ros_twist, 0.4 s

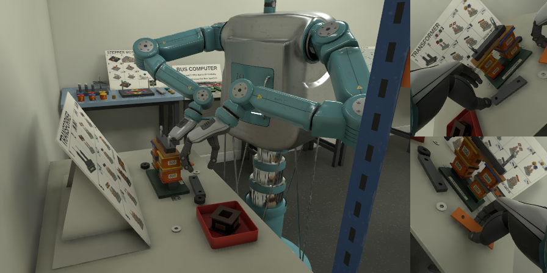R 359 -87 21, 3 0 -100, 100 1 3, 25, tips 15 25 124, 21 65 125, 3 65 126. L 427 127 94, 3 -1 -100, -92 39 -3, 41, tips 15 -19 124, 21 -74 125, 4 -74 125. Base. Camera 875 747 451, -56 -75 -34, -80 59 2

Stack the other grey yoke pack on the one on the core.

right_twist: {linear: {x: 0.000, y: 0.000, z: 0.000}, angular: {x: 0.00, y: 0.00, z: 0.00}}
right_gripper: {position: 0.010}
right_thumb: {thumb_x: 0.000, thumb_y: 0.000, thumb_z: 0.000}
right_index: {index_x: 0.000, index_y: 0.000, index_z: 0.000}
right_middle: {middle_x: 0.000, middle_y: 0.000, middle_z: 0.000}
left_twist: {linear: {x: -0.001, y: 0.003, z: -0.129}, angular: {x: 0.00, y: 0.00, z: 0.00}}
left_gripper: {position: 0.040}
left_thumb: {thumb_x: 0.000, thumb_y: 0.000, thumb_z: 0.000}
left_index: {index_x: 0.000, index_y: 0.000, index_z: 0.000}
left_middle: {middle_x: 0.000, middle_y: 0.000, middle_z: 0.000}
cmd_vel: {linear: {x: 0.000, y: 0.000}, angular: {z: 0.000}}
